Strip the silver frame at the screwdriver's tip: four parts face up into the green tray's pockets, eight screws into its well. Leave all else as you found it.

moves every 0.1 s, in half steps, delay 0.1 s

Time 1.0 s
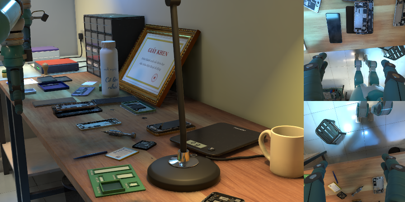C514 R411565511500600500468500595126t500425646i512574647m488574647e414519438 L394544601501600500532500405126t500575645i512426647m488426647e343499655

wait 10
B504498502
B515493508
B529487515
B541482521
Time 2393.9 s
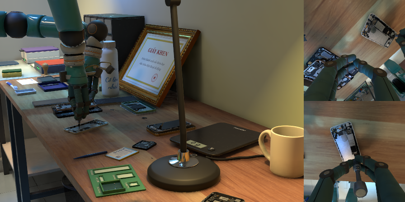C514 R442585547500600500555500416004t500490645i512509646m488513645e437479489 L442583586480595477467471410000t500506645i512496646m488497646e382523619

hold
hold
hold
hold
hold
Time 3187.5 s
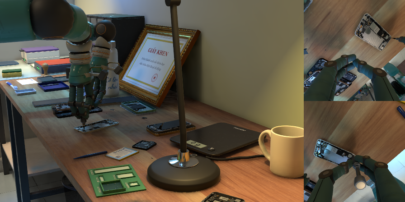C514 R447583541500600500466500406003t500490645i512508646m488512645e448510468 L450583581481595477467471410000t500504644i512496646m488495646e388524609

Rt500514493i500493497m500484493
Rt500513494i500494498
R500502500
R500504500
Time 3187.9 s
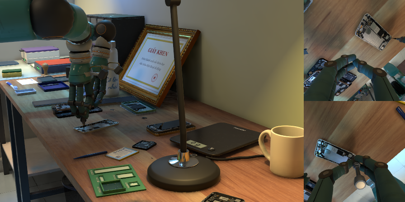C514 R447582541500600499466500406004t500490645i512509646m488512645e447510468 L450583581481595477467471410000t500504644i512496646m488495646e388524609

R500506500
hold
R500506500t500515493i500493497
Rt500517492i500491496m500482492
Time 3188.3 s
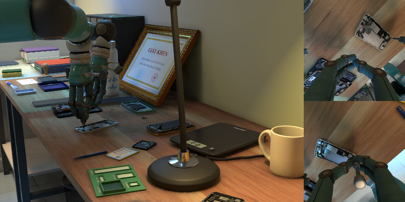C514 R447583541500600500466500406004t500489645i512509646m488512645e448510468 L450583581481595477467471410000t500504644i512496646m488495646e388524609

Rt500519490i500489495m500480491
Rt500520489i500488495m500480490
hold
hold
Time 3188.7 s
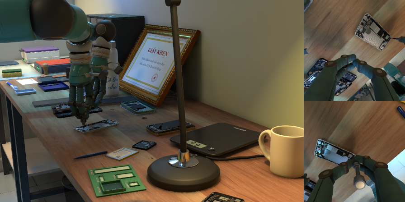C514 R447583541500600500466500406003t500490645i512508646m488512645e448510468 L450583581481595477467471410000t500504644i512496646m488495646e388524609

hold
R500504500
R500502500
R500500498
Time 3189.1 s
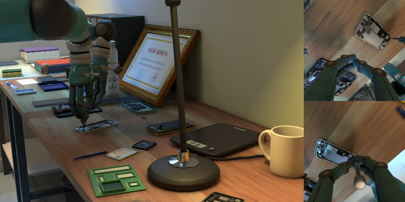C514 R447583541500600500466500406003t500490644i512508646m488512645e448510468 L450583581481595477467471410000t500504644i512496646m488495646e388524609

R500498498
R500496500t500517491i500491496m500481492
R500492500t500513494i500494498m500485494
R500488500
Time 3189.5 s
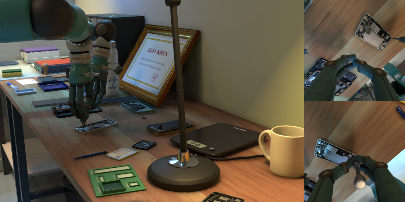C514 R447583541500600499466499406003t500490645i512508646m488512645e448510468 L450583581480595477467471410000t500504644i512496646m488495646e388524609

R500486500500508500500i500494497m500484493
R500492500500542500500i500493497e499492496
R500498498500580500500e499492496
R498500498500598500500
